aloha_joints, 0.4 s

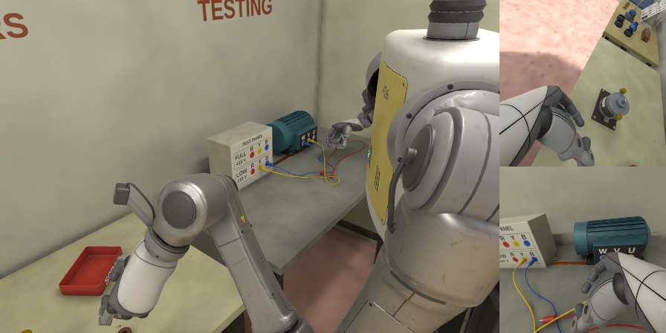R joints -42 48 47 78 110 -61 -14, 170 -768 84, 38 53 -76, 79 -62 -4, 9, tips 17 32 122, 18 69 123, 7 47 80, -11 43 71. L joints 13 2 -23 133 -20 -115 133, 542 185 225, 72 -39 -57, 1 -82 58, 9, tips 17 -33 122, 18 -69 123, 7 -47 80, -11 -44 71. Torso joints 694. Base. Camera 216 548 649, 20 -87 -45, -98 -20 -4
[0.235, 0.036, -0.397, 2.318, -0.342, -2.007, 2.328, 0.09, 0.017, -0.033, 0.122, 0.018, -0.069, 0.123, 0.007, -0.047, 0.080, -0.011, -0.044, 0.071, -0.734, 0.831, 0.828, 1.353, 1.922, -1.066, -0.245, 0.09, 0.017, 0.032, 0.122, 0.018, 0.069, 0.123, 0.007, 0.047, 0.080, -0.011, 0.043, 0.071, 0.694, 0.000, 0.000, 0.000]

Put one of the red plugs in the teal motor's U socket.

[0.235, 0.036, -0.397, 2.318, -0.342, -2.007, 2.328, 0.09, 0.017, -0.033, 0.122, 0.018, -0.069, 0.123, 0.007, -0.048, 0.079, -0.011, -0.044, 0.071, -0.681, 0.867, 0.814, 1.272, 1.957, -1.280, -0.499, 0.10, 0.017, 0.032, 0.122, 0.018, 0.069, 0.123, 0.007, 0.047, 0.080, -0.011, 0.043, 0.071, 0.694, 0.000, 0.000, 0.000]
